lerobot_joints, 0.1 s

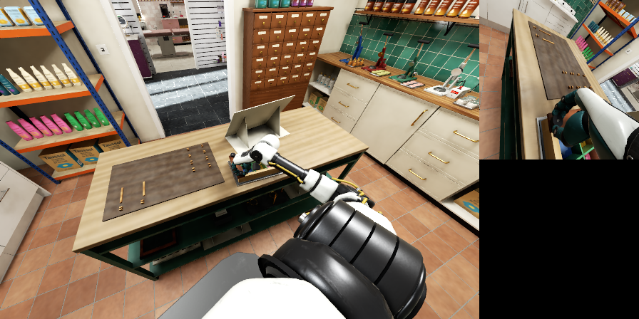R joints -3 51 109 62 -62 -18, 426 -379 89, 0 1 -100, 86 51 1, 16, tips 11 31 123, 25 60 125, 6 64 125, -10 43 56, -22 41 51. Torso joints 429. Base. Head -40 46. Camera 54 -57 693, 53 -45 -72, -64 -77 0
{"j1.pos": -3.4, "j2.pos": 50.9, "j3.pos": 108.8, "j4.pos": 62.4, "j5.pos": -62.4, "j6.pos": -17.8, "grip.pos": 17, "thumb_x.pos": 11.0, "thumb_y.pos": 31.1, "thumb_z.pos": 123.4, "index_x.pos": 24.9, "index_y.pos": 60.0, "index_z.pos": 124.9, "middle_x.pos": 5.7, "middle_y.pos": 64.1, "middle_z.pos": 125.4, "ring_x.pos": -10.0, "ring_y.pos": 43.2, "ring_z.pos": 55.8, "little_x.pos": -21.8, "little_y.pos": 41.5, "little_z.pos": 50.5, "t1.pos": 428.8, "forward.pos": 0.0, "left.pos": 0.0, "turn_left.pos": 0.0, "pan.pos": -40.0, "tilt.pos": 45.8}

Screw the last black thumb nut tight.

{"j1.pos": -4.8, "j2.pos": 50.4, "j3.pos": 110.3, "j4.pos": 57.1, "j5.pos": -61.1, "j6.pos": -10.0, "grip.pos": 1, "thumb_x.pos": 22.0, "thumb_y.pos": 56.9, "thumb_z.pos": 113.4, "index_x.pos": 21.5, "index_y.pos": 48.3, "index_z.pos": 120.2, "middle_x.pos": 5.2, "middle_y.pos": 47.7, "middle_z.pos": 117.8, "ring_x.pos": -10.1, "ring_y.pos": 43.4, "ring_z.pos": 55.7, "little_x.pos": -21.1, "little_y.pos": 40.6, "little_z.pos": 51.2, "t1.pos": 428.8, "forward.pos": -0.1, "left.pos": 0.0, "turn_left.pos": 0.0, "pan.pos": -40.0, "tilt.pos": 45.7}
